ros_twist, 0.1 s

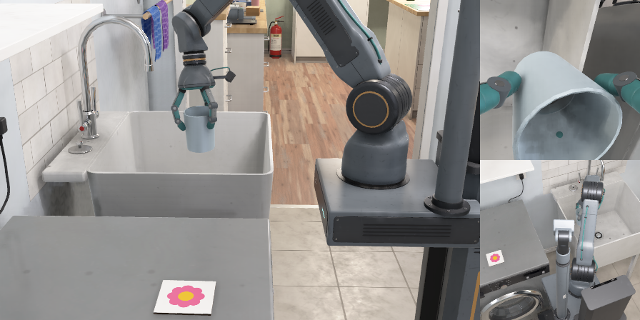R 476 -188 123, -9 23 -97, 33 93 19, 72, tips 0 -47 146, 37 21 146, -38 22 146. Camera 329 1230 577, 3 -93 -36, -100 -3 0

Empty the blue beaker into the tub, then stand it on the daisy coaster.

twist: {linear: {x: 0.004, y: -0.187, z: 0.001}, angular: {x: -0.66, y: 0.19, z: -0.10}}
gripper: {position: 0.058}
thumb: {thumb_x: 0.000, thumb_y: 0.000, thumb_z: 0.000}
index: {index_x: 0.000, index_y: 0.000, index_z: 0.000}
middle: {middle_x: 0.000, middle_y: 0.000, middle_z: 0.000}
